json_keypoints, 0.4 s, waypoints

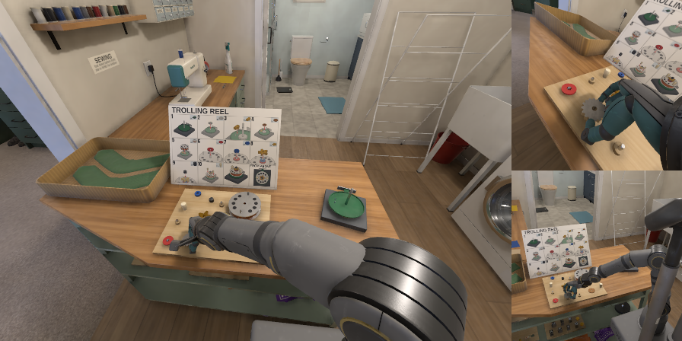R 325 384 32, -15 38 -91, 93 36 0, 23, tips 13 15 91, 13 64 92, 5 37 55. Base. Camera 24 167 567, 76 7 -64, 9 -100 0
{"arm": {"points": [342.8, 339.2, 141.8, 304.8, 376.5, 32.1, 345.0, 392.3, 32.0], "thumb": [13.2, 14.6, 90.6], "index": [13.3, 63.8, 91.7], "middle": [5.3, 36.8, 55.1]}, "base": [0.0, 0.0, 0.000]}

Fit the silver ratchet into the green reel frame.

{"arm": {"points": [354.2, 289.7, 193.5, 328.7, 333.0, 83.6, 355.8, 340.1, 83.7], "thumb": [13.7, 24.6, 88.3], "index": [14.9, 53.5, 88.2], "middle": [5.3, 36.8, 53.3]}, "base": [0.1, 0.0, -0.001]}
